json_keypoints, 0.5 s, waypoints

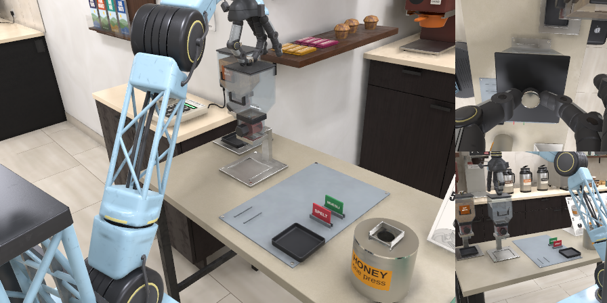R 735 176 389, 1 0 -100, 99 -17 1, 21, tips 0 -24 175, 30 95 177, 0 21 177, -30 98 175. Base. Camera -205 -549 697, 66 59 -47, 64 -77 -6
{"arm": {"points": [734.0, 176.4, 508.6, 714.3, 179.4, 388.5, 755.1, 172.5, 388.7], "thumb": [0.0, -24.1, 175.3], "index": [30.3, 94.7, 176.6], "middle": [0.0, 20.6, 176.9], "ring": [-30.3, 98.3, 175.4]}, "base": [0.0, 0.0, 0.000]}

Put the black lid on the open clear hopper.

{"arm": {"points": [733.7, 176.5, 506.4, 711.8, 180.0, 386.3, 757.1, 172.3, 386.6], "thumb": [0.0, -26.4, 175.6], "index": [30.3, 95.2, 176.4], "middle": [0.0, 23.8, 177.3], "ring": [-30.3, 98.2, 175.5]}, "base": [0.1, 0.0, 0.000]}
